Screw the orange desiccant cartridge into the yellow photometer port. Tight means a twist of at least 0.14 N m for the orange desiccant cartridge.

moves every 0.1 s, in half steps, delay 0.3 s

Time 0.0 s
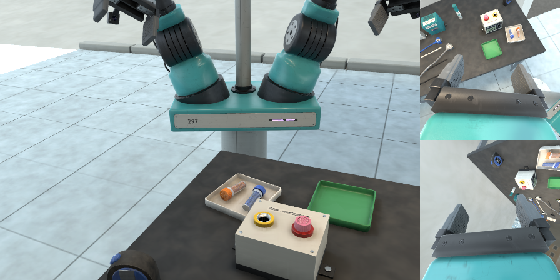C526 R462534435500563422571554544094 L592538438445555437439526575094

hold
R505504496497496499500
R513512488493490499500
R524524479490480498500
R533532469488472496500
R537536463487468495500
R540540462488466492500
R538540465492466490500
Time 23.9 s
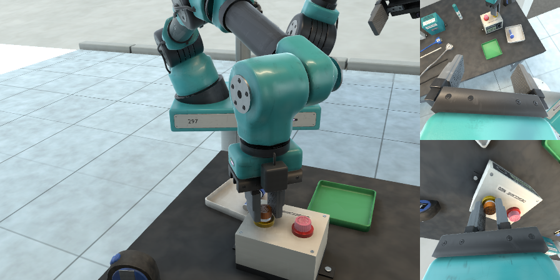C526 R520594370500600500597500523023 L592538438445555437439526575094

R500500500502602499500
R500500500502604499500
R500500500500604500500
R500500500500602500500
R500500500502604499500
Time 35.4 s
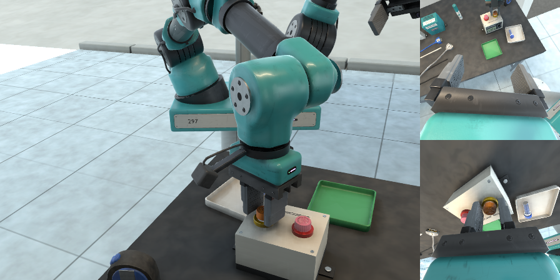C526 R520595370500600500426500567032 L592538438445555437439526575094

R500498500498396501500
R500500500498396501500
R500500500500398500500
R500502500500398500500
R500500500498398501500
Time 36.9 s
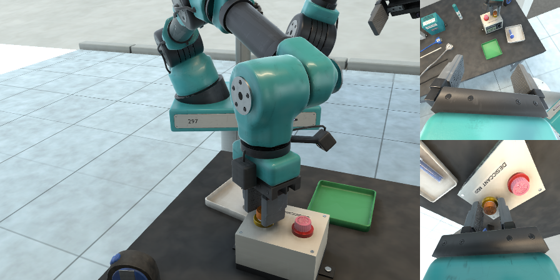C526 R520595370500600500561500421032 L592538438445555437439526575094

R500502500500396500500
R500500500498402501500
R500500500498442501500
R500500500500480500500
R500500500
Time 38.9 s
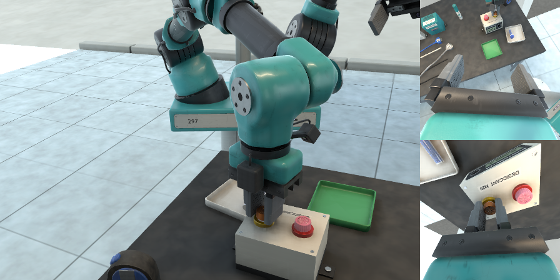C526 R520595370500600500570500428022 L592538438445555437439526575094

R500500500499604498500
R500500500500604500500
R500500500500604500500
R500500500500604500500
R500500500500604500500
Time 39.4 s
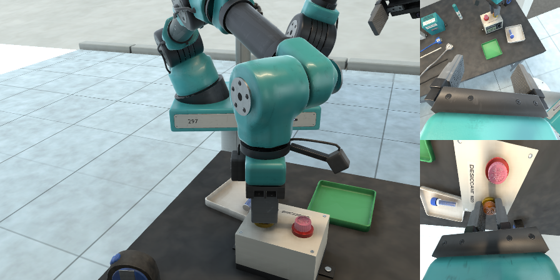C526 R520595370500600500480500402022 L592538438445555437439526575094

R500500500499602498500
R500500500501604497500
R500500500502604499500
R500500500502602499500
R500500500499602498500
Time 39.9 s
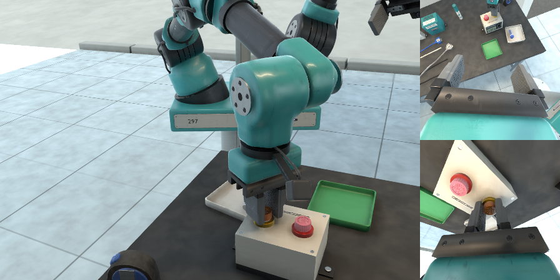C526 R520595370500600499407500463022 L592538438445555437439526575094

R500500500499604498500
R500500500501602497500
R500500500501602497500
R500500500499602498500
R500500500500604500500
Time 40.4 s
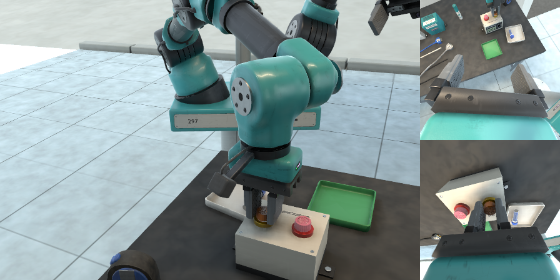C526 R520595370500600500418500557023 L592538438445555437439526575094

R500500500500604500500
R500500500499604498500
R500500500499604498500
R500500500500602500500
R500500500500602500510
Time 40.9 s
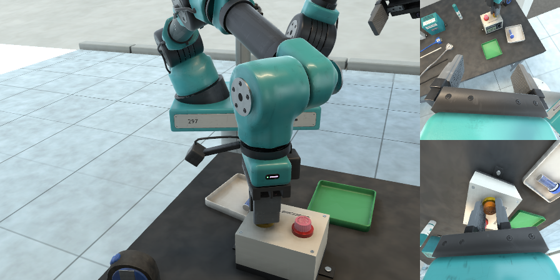C526 R520595370500600500502500600023 L592538438445555437439526575094

R500500500500576500509
R500500500500534500500
hold
hold
R500500500500472500500
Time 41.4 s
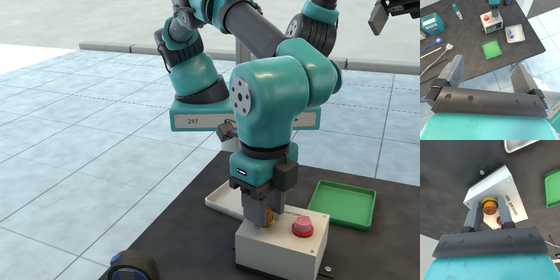C526 R520595370500600500575500566032 L592538438445555437439526575094

R500500500500430500500
R500500500500404500500
R500500500500398500500
R500500500500398500500
R500500500500396500500
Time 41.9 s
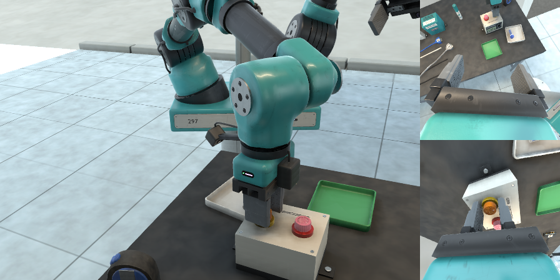C526 R520595370500600500549500587032 L592538438445555437439526575094

R500500500500396500500
R500500500498396501500
R500500500498396501500
R500500500500398500500
R500500500500398500500
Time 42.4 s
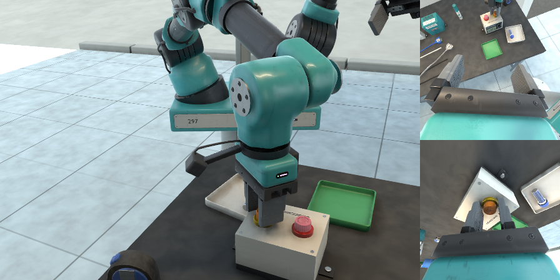C526 R520595370500600500454500589032 L592538438445555437439526575094

R500500500500398500500
R500500500499398503500
R500502500498396501500
R500500500500396500500
R500500500500398500500
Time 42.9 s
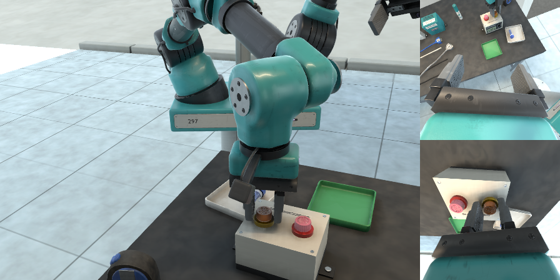C526 R520595370501600500401501511032 L592538438445555437439526575094

R500500500500398500500
R500500500498398501500
R500500500498398501500
R500500500501398502500
R500500500501396502500
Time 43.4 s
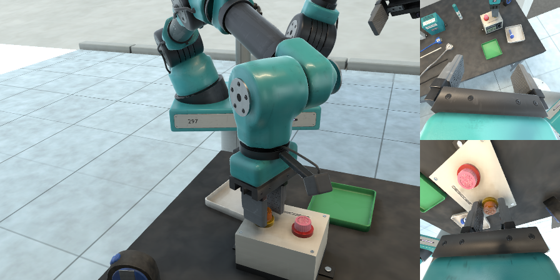C526 R520595370501600500436500423032 L592538438445555437439526575094

R500500500498396501500
R500498500497398499500
R500500500500398500500
R500500500500398500500
R500500500500398500500
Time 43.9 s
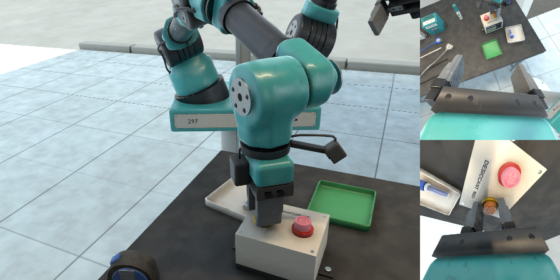C526 R520595370500600499529499404032 L592538438445555437439526575094

R500500500498398501500
R500502500498396501500
R500500500500398500500
R500500500500412500500
R500500500498452501500
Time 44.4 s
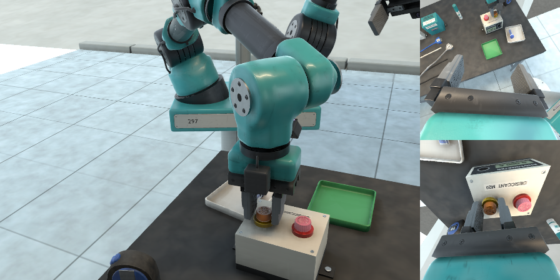C526 R520595370500600500596499472032 L592538438445555437439526575094

R500500500500484500500
hold
hold
R500500500500502500468
hold
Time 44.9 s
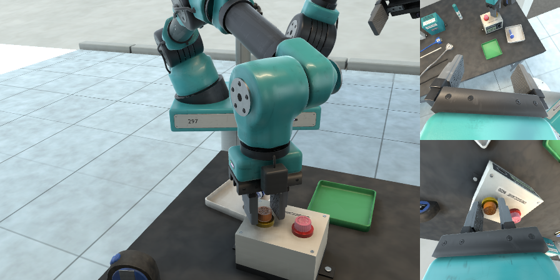C526 R520595370500600500597500523032 L592538438445555437439526575094

hold
hold
R500500500500512500500
R500500500500552500500
R500500500500586500500
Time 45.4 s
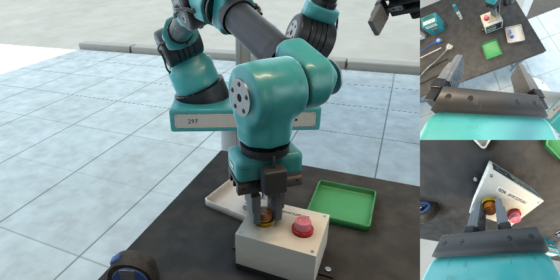C526 R520595370501600500598499522023 L592538438445555437439526575094

R500500500500600500500
R500500500500602500500
R500500500500604500500
R500500500502602499500
R500500500502602499500
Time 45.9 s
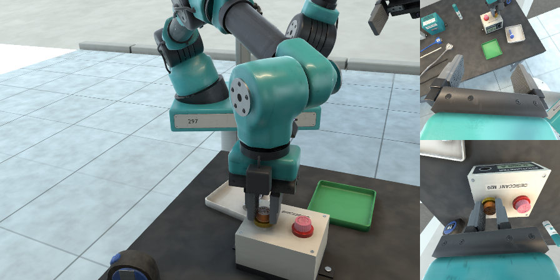C526 R520596370500600500591499458023 L592538438445555437439526575094

R500500500500602500500
R500500500502600499500
R500500500502600499500
R500500500500602500500
R500500500502602499500
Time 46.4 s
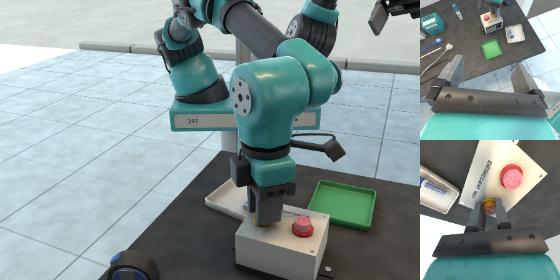C526 R520596370500600499516499401023 L592538438445555437439526575094

R500500500502602499500
R500500500500600500500
R500500500502602499500
R500500500501602497500
R500500500499600498500
